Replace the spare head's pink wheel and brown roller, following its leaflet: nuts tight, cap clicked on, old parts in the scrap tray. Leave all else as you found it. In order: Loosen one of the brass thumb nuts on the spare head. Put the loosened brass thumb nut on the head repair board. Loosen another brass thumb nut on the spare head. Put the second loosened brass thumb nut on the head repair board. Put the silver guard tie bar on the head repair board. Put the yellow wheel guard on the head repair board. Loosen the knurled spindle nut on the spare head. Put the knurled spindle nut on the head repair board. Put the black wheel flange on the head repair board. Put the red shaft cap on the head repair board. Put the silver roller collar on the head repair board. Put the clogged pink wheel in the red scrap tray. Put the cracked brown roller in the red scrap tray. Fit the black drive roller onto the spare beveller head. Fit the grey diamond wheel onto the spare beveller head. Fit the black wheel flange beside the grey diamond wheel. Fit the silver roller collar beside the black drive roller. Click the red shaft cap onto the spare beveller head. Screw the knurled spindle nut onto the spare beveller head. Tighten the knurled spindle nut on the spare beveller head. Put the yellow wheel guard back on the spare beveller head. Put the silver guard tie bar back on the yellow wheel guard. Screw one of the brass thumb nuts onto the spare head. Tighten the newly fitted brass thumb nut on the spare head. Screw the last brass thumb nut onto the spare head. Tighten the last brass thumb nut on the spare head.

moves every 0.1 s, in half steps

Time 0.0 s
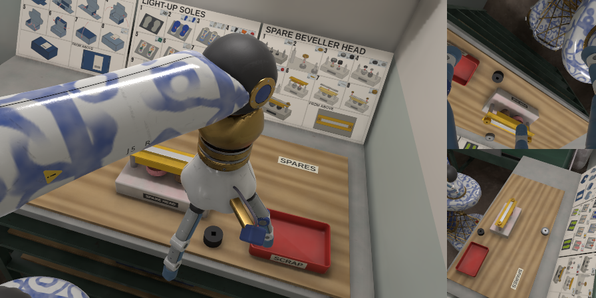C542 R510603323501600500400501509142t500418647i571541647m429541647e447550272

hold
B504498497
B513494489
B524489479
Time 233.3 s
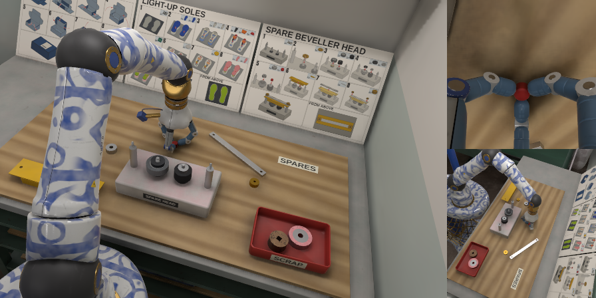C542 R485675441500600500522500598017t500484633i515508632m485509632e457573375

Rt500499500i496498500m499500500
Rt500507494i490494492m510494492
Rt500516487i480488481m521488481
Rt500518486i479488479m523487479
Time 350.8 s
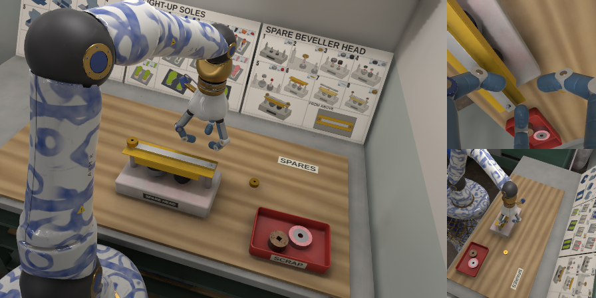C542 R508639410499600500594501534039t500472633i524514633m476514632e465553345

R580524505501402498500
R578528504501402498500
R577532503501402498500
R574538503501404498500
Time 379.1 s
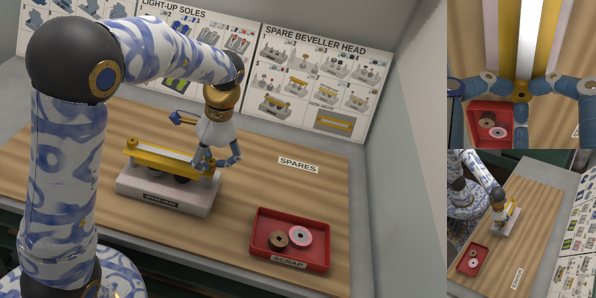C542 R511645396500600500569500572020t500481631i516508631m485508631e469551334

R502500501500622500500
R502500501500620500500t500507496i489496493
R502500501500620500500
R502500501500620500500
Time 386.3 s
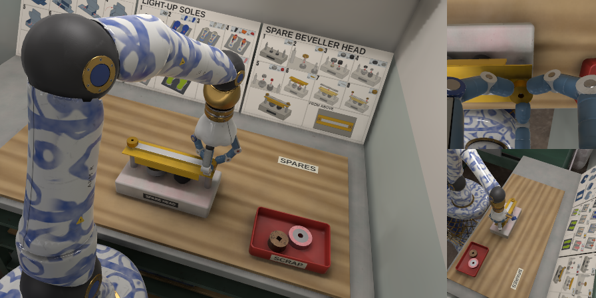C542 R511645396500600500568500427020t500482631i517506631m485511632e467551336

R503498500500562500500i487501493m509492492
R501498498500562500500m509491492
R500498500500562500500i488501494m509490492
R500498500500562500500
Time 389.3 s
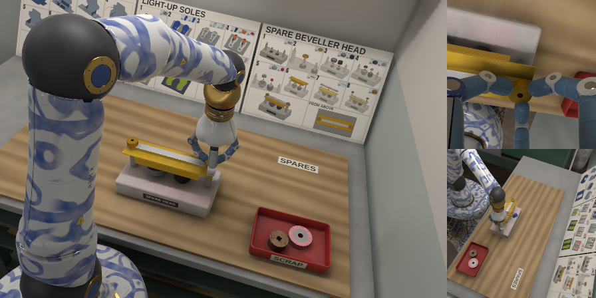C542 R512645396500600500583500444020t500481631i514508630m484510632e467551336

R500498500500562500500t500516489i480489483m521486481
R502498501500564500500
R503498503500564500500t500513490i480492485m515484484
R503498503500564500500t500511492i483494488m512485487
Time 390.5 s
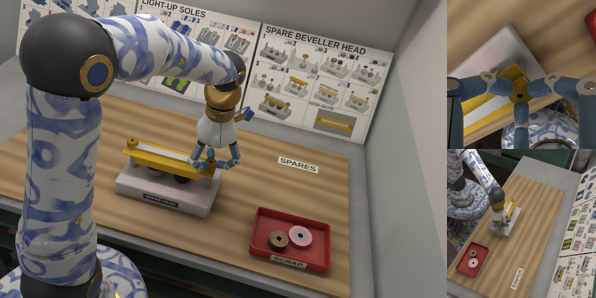C542 R512645396500600500518500402020t500481631i514508630m484509632e466551336

Rt500499500i502498500m501503500
Rt500498500i502498500m499502500
Rt500497500i503499500m498502500
Rt500497500i503500500m498502500
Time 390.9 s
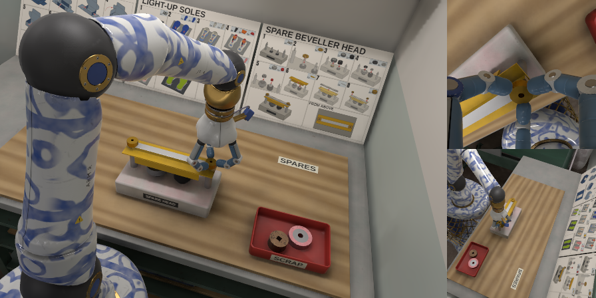C542 R511645396500600500518500402023t500480631i517506631m483513632e466551336

Rt500496501i505504501m496501500
Ri504505501m496500500
Rt500497501i502505501
Ri501504501m498499500
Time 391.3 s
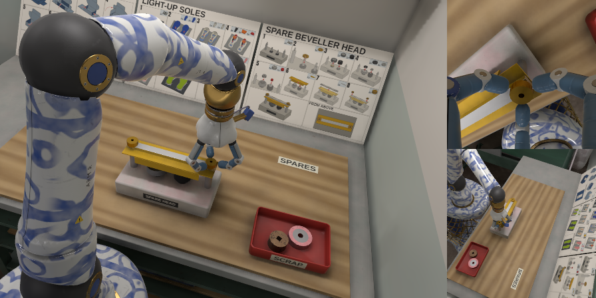C542 R511645396500600500518500402032t500476632i522509631m480514632e466551336

R500494500
R500482500
R498468496500494500500t500495500i505503500m495502500
R495458490500482500500t500491503i509506505m491505505
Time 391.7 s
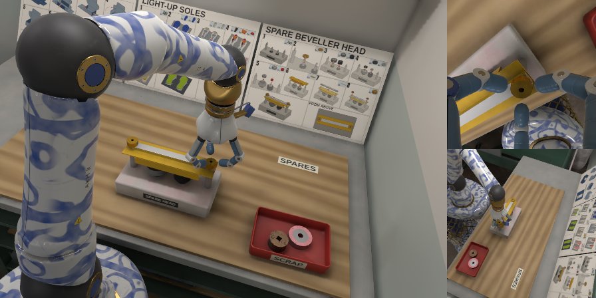C542 R511641396500600500520500402036t500473632i523513632m478513632e466550334

R490456484500462500500t500488508i513508511m487508511
R486458480500438500500t500488512i512507512m488507512
R483458477500422500500i507504508
R482458472500412500500
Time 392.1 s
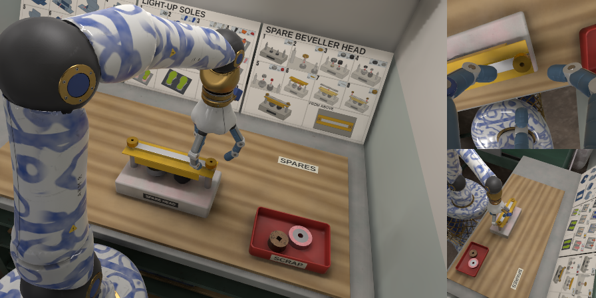C542 R509632392500600501557500418068t500459644i537521644m463521644e464548327

R479458469499408502500
R478460468497406500500
R478462470498412499500t500499500
R481466473500422500500t500499500
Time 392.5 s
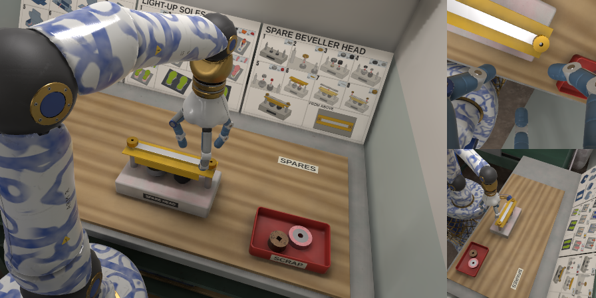C542 R504624385501600500596499471069t500458645i537522645m463522645e461547317

R484470473499438502500
R484472476499458502500
R486478480499478502500
hold
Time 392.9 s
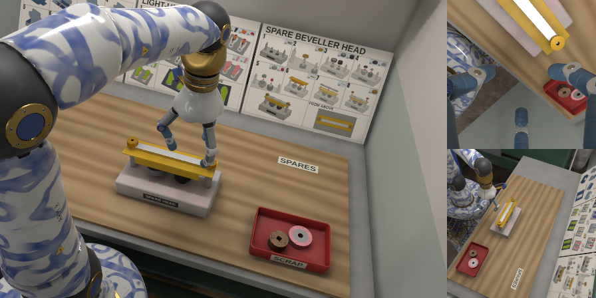C542 R501618381500600500600500503070t500457645i537521645m463522645e460547310

R498498499500498500500
R502500501
hold
hold
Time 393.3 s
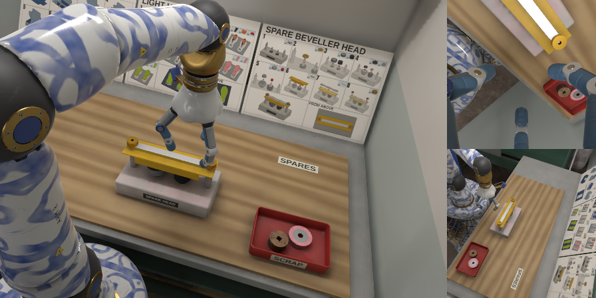C542 R501617380500600500600500505070t500457645i537521645m463522645e460547309

hold
hold
hold
hold
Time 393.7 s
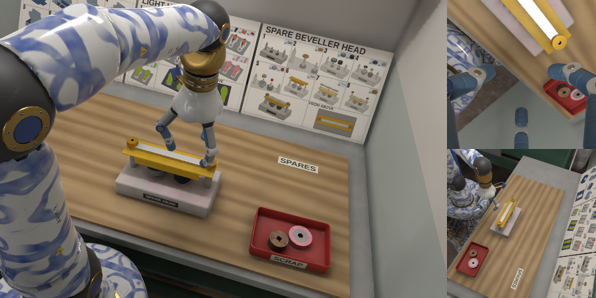C542 R501617380500600500600500505070t500457645i537521645m463522645e460547309

hold
hold
hold
hold
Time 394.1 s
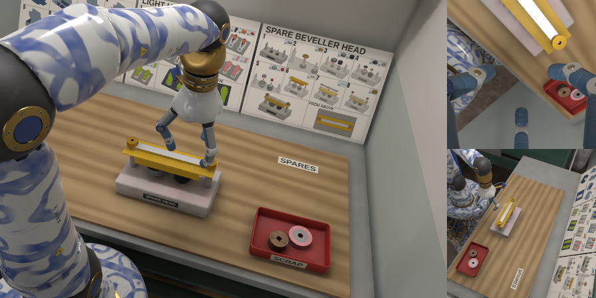C542 R501617380500600500600500505070t500457645i537521645m463522645e460547309

done
